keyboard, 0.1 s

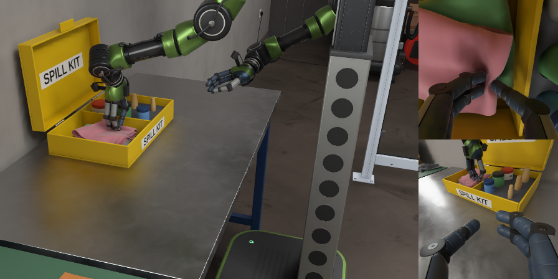R 37 579 1631, -86 37 -36, -38 0 92, 23, tips 0 -20 146, 12 19 147, -12 20 147. L -263 650 1457, 0 100 0, 38 0 92, 8, tips 0 12 145, 12 -12 147, -12 -13 146. Base. Camera 713, 2 43 90, 100 -4 0

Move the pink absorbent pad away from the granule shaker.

R> x1 L> x8 thumb 0 -1 0 index 0 1 0 middle 0 1 0
